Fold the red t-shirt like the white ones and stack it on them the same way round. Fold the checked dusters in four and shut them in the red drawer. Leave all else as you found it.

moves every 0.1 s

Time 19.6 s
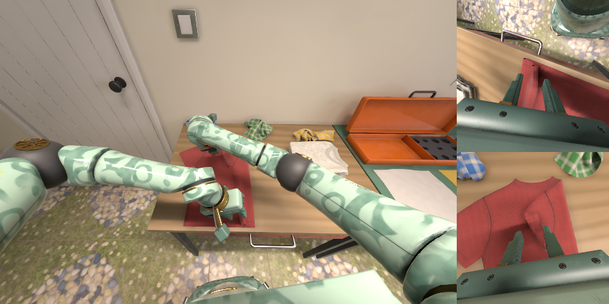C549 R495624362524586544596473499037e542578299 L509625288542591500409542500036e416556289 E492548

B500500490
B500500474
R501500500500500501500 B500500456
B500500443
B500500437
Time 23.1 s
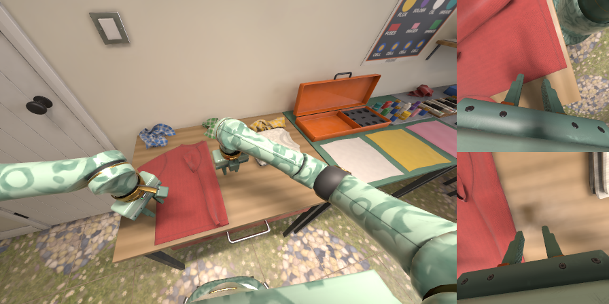C549 R504622330500599513596496527034e568586296 L444620294507600504464507407033e377545261 E492548

R496500479495500500500 L476499507498483502500
R496501480495500500500 L478499508498483502500
R495500481495500500500 L479499509498482502500
R494500481495500500500 L480499510498482502500
R493500482495500500500e495501500 L483499510497483502500
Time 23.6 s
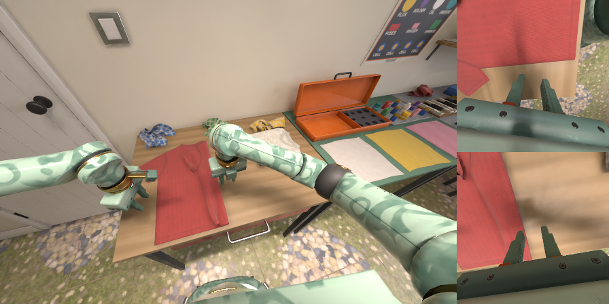C549 R501622320500600504596499527031e568585296 L432620298503600502495502400030e374545257 E492548

R493501483496500500500 L485499511498483502500
R493501484497500500500 L487500512499483502500
R493500485 L487500512500482501500
R492501484 L488500512500482500500
R491501484 L489500513500482500500
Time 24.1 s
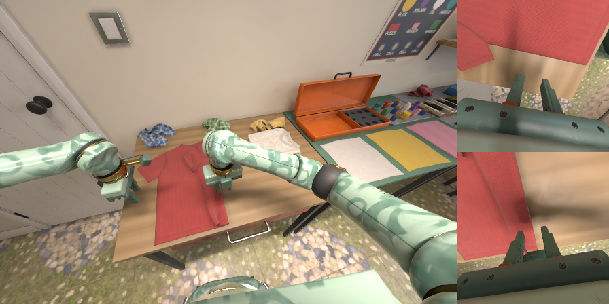C549 R497623312500600500596500527031e565585296 L425620305500600500527500404030e374545257 E492548

R491501484 L489500513500483500500
R490501484 L489501513500483500500
R489502484 L489501513500483500500
R488502484e489504496 L490501513501482500500
R488502484e488505496 L490502513501482500500
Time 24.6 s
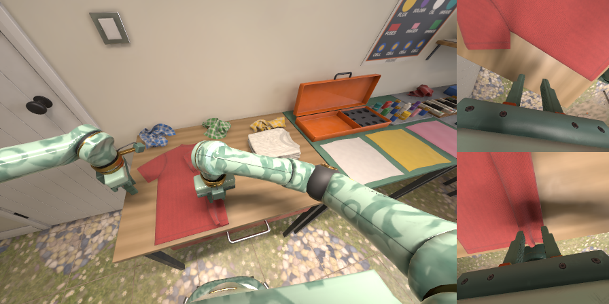C549 R492624303500600500596500527031e561586296 L420621312500600500556500417030e375546258 E492548

R487502484500500500497 L490502513500483500500
R486502484500500500497 L490502513500483500500
R485501485 L490502514500482500500
R484502485 L491503514500482500500
R484502485 L491502514501483500500
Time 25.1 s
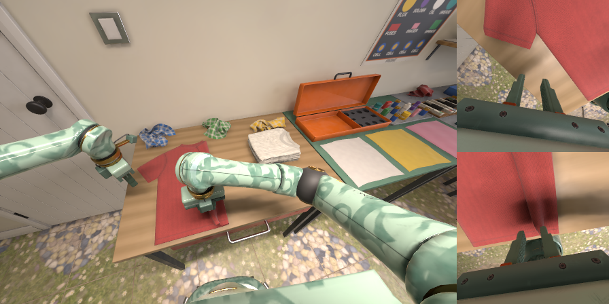C549 R484625296500600500596500527028e554587295 L414622319500600499579499439030e376548260 E492548

R483503485e483505493 L491503514501483500500
R482503486 L491503514500483500497
R481503486 L492503515500482500500
R480503487 L492503516500482500500
R479503488 L492504517501483501500
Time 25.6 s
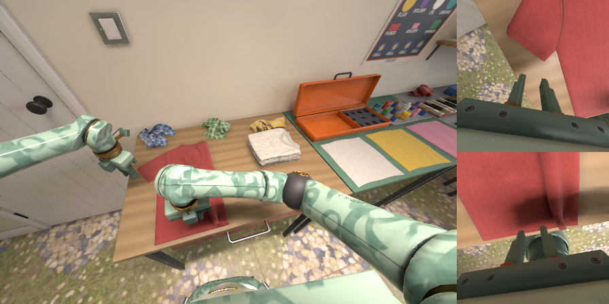C549 R474627289501600500596500527028e544588292 L410624327501600499594499467027e379551264 E492548

R478504488 L493505517501483501500
R476505488e477505487 L493506518501482500500
R474506487e476506484 L494508519500482500500
R472507486 L495510520500483500500
R471507486501500501500 L496511520500483500500
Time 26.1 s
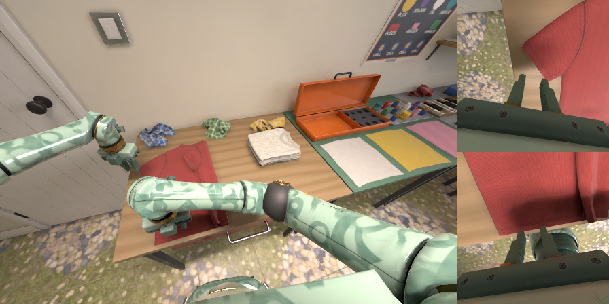C549 R461630282501600499596499527028e531589285 L407628337500600499600500499027e386554270 E492548

R470508486 L496511521501483500500
R471508486 L496511520501483500500
R481505490e484494493 L498508512501489500500
Re495490506
R499500500e500488512 L500499502
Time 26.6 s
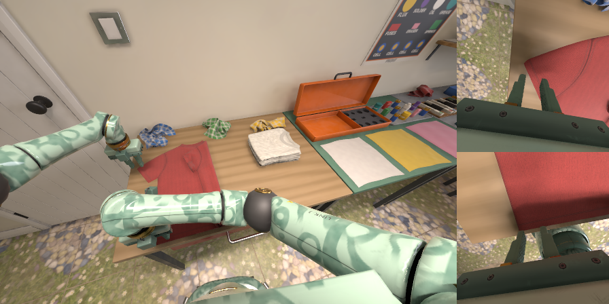C549 R450633277500600500596499527028e521587281 L405633344501600500598499521027e393558276 E492548

R494502497e495491504 L499502505500497501500
R489503494 L499504508500494501500
R491502495 L499504505500495500500
L500501502
hold
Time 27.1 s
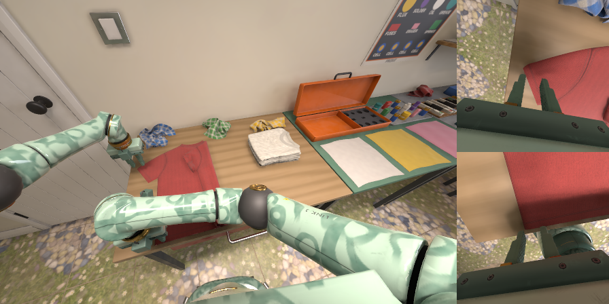C549 R447635276500600500596500527028e518584281 L405635347500600500596500527027e396559278 E492548

R500499500
hold
R500501501 L500501499
R500504502 L500503499
R500507503 L501507500
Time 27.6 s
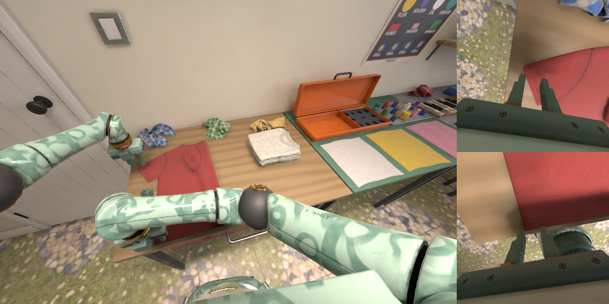C549 R446635276500600500596500527028e518585280 L405635347500600500596500527027e396559278 E492548

R499508504 L501509501
R499509505500501500500 L502509501
R499509504 L502508500
R500508503 L501507500
R500505502e500498502 L500505500
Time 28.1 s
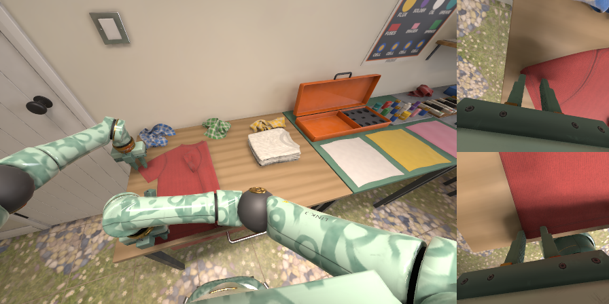C549 R446640278500600500596500526028e518585279 L406640347500600500596500527027e398562279 E492548

R500502501e500497504
hold
R500500500
hold
hold
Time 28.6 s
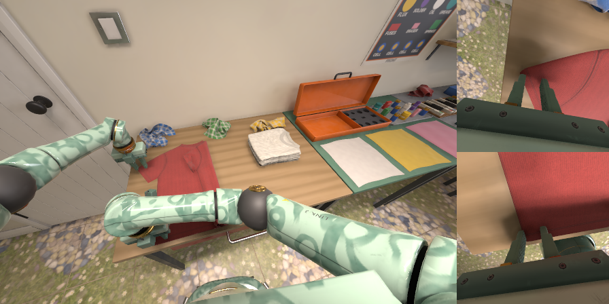C549 R446641279500600500596500526028e518585280 L406640347500600500596500527027e399562279 E492548

R500500499 L500501500
R500501499 L500503500
R500502500 L501503499
R500503500 L501502499
R500503499 L500502500
